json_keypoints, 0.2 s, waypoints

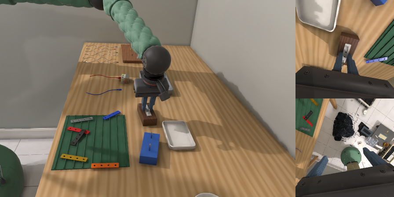R 641 18 268, 0 0 -100, 0 -100 0, 110. L 905 470 44, -22 15 -96, -57 -82 0, 15. Camera 1376 -110 498, -55 68 -49, 74 66 8
{"right": {"points": [641.5, 18.2, 388.3, 641.1, 82.9, 268.2, 641.3, -47.1, 268.5]}, "left": {"points": [931.2, 452.3, 160.1, 895.1, 455.9, 44.4, 915.1, 484.5, 44.3]}}

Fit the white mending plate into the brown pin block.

{"right": {"points": [641.5, 18.2, 388.3, 641.3, 83.0, 268.2, 641.4, -47.0, 268.4]}, "left": {"points": [930.4, 452.3, 159.9, 890.6, 450.6, 44.2, 918.0, 489.8, 44.1]}}
